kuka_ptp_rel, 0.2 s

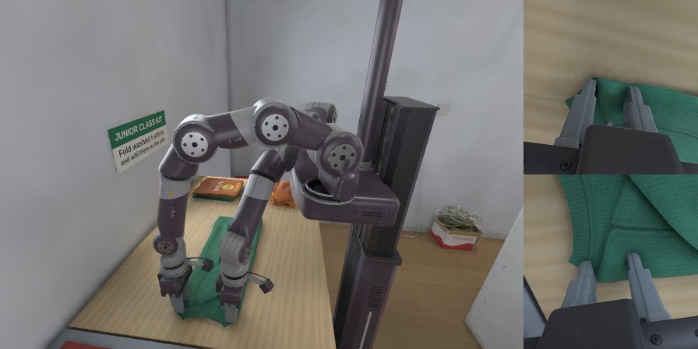R joints -66 91 4 43 -5 41 70, 286 288 17, 6 -1 -100, 0 -100 1, 35. L joints 13 66 23 78 -2 14 -12, 437 281 16, -4 0 -100, 0 -100 0, 31. Torso joints 845. Base. Camera 159 764 647, 11 -91 -40, -99 -12 2

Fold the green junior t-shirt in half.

R: PTP_REL {A1 0.05, A2 -1.18, A3 0.90, A4 1.38, A5 -0.39, A6 -1.23, A7 0.11}
R: GRIP(26.7)
L: PTP_REL {A1 -0.18, A2 -0.18, A3 0.05, A4 0.19, A5 0.68, A6 -0.10, A7 -0.50}
L: GRIP(26.1)
